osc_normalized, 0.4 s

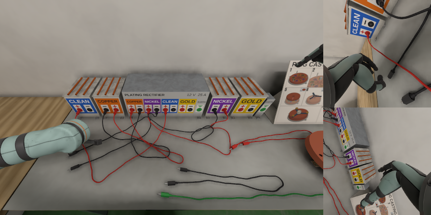R 470 -410 344, 11 -27 -96, 93 36 0, 61, tips 13 -11 103, 13 89 104, 5 37 63. L 407 362 50, -26 39 -88, -84 -55 0, 9, tips 15 -25 91, 15 -54 92, 5 -37 62. Base. Head 0 34. Camera 182 0 508, 70 0 -72, 0 -100 0

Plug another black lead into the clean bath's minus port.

[0.000, 0.000, 0.000, 0.000, 0.000, 0.000, -0.50, 0.000, 0.000, 0.000, 0.000, 0.000, 0.000, 0.000, 0.000, 0.000, -0.005, 0.005, -0.032, 0.000, 0.000, 0.000, 0.67, -0.008, 0.030, 0.004, 0.000, -0.023, 0.001, 0.000, 0.000, 0.000, 0.000, 0.000, 0.000, 0.000, 0.000]
